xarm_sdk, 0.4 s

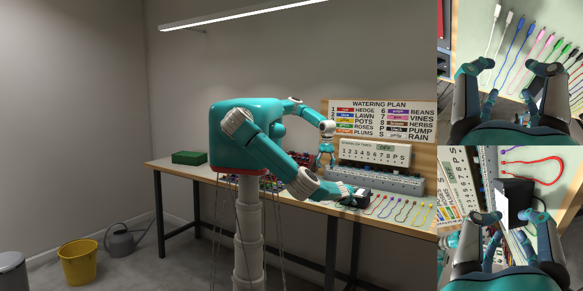R 445 151 930, 24 90 -36, -75 -6 -66, 39, tips 0 -26 123, 27 0 123, 0 27 123, -27 0 123. L 324 403 1002, 0 -1 -100, 65 76 -1, 68, tips 0 41 123, 41 0 124, 0 -41 123, -41 0 123. Base. Camera 385 -1357 1454, -36 91 -20, 93 36 -2
right.set_servo_cartesian([445.0, 150.7, 929.7, -118.3, 41.1, -34.4])
right.set_gripper_position(265)
right.move_thumb(0.0, -26.1, 123.1)
right.move_index(26.6, 0.0, 123.3)
right.move_middle(0.0, 26.6, 123.2)
right.move_ring(-27.1, 0.0, 122.9)
left.set_servo_cartesian([324.2, 402.7, 1001.9, -179.6, 0.3, 139.1])
left.set_gripper_position(460)
left.move_thumb(0.0, 41.0, 122.9)
left.move_index(41.3, 0.0, 123.7)
left.move_middle(0.0, -40.7, 123.3)
left.move_ring(-40.7, 0.0, 123.4)
base.move(0.0, 0.0, 0.0)

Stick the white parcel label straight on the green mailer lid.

right.set_servo_cartesian([453.4, 173.1, 927.5, -118.1, 41.1, -34.6])
right.set_gripper_position(163)
right.move_thumb(0.0, -18.1, 123.1)
right.move_index(18.7, 0.0, 123.3)
right.move_middle(0.0, 18.7, 123.1)
right.move_ring(-20.8, 0.0, 122.9)
left.set_servo_cartesian([324.2, 403.1, 1001.7, -179.5, 0.3, 139.1])
left.set_gripper_position(461)
left.move_thumb(0.0, 41.0, 122.8)
left.move_index(41.0, 0.0, 123.6)
left.move_middle(0.0, -41.0, 123.4)
left.move_ring(-41.0, 0.0, 123.6)
base.move(0.2, 0.0, 0.0)
